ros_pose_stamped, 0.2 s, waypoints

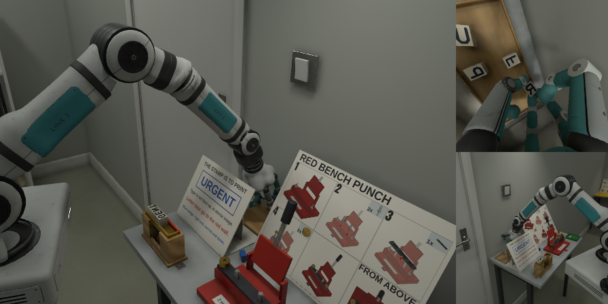R 710 255 55, 39 15 -91, 60 -79 12, 18, tips 0 -24 152, 25 -8 108, 8 12 147, -7 11 147, -26 -9 108. Base. Camera 322 -639 687, 25 86 -44, 96 -27 2
pose: {position: {x: 0.7096, y: 0.2550, z: 0.0552}, orientation: {x: -0.922, y: -0.324, z: -0.212, w: 0.008}}
gripper: {position: 0.0182}
thumb: {thumb_x: 0.0000, thumb_y: -0.0237, thumb_z: 0.1521}
index: {index_x: 0.0255, index_y: -0.0082, index_z: 0.1083}
middle: {middle_x: 0.0077, middle_y: 0.0118, middle_z: 0.1474}
ring: {ring_x: -0.0074, ring_y: 0.0112, ring_z: 0.1474}
little: {little_x: -0.0255, little_y: -0.0086, little_z: 0.1084}
base: {forward: 0.0000, left: 0.0000, turn_left: 0.000}

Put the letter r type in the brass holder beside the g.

pose: {position: {x: 0.7008, y: 0.2541, z: 0.0972}, orientation: {x: -0.862, y: -0.472, z: -0.181, w: -0.040}}
gripper: {position: 0.0036}
thumb: {thumb_x: 0.0000, thumb_y: -0.0132, thumb_z: 0.1484}
index: {index_x: 0.0259, index_y: -0.0079, index_z: 0.1082}
middle: {middle_x: 0.0042, middle_y: 0.0057, middle_z: 0.1442}
ring: {ring_x: -0.0040, ring_y: 0.0045, ring_z: 0.1439}
little: {little_x: -0.0256, little_y: -0.0086, little_z: 0.1090}
base: {forward: -0.0001, left: 0.0000, turn_left: 0.000}
